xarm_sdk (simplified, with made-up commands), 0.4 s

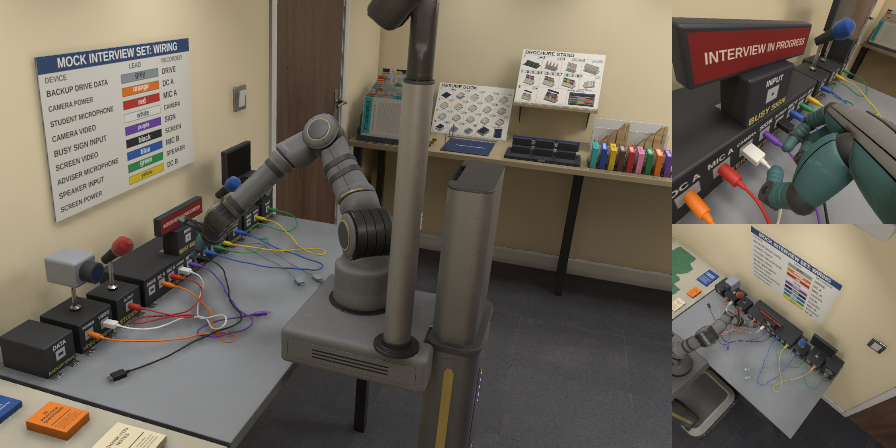R 556 -105 111, 52 10 -85, 23 -97 3, 10, tips 15 23 90, 15 55 91, 6 36 62. Base. Camera -294 1217 806, 31 -88 -36, -94 -34 4
arm.set_servo_cartesian([556.4, -105.2, 111.0, 178.2, -31.6, 14.2])
arm.set_gripper_position(106)
arm.move_thumb(14.8, 23.2, 90.4)
arm.move_index(14.7, 55.4, 91.4)
arm.move_middle(5.6, 36.3, 61.5)
base.move(0.0, 0.0, 0.0)

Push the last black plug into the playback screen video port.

arm.set_servo_cartesian([531.6, 12.7, 116.1, 178.8, -31.9, 23.1])
arm.set_gripper_position(105)
arm.move_thumb(14.9, 23.1, 91.2)
arm.move_index(14.6, 55.5, 91.9)
arm.move_middle(5.6, 36.1, 61.4)
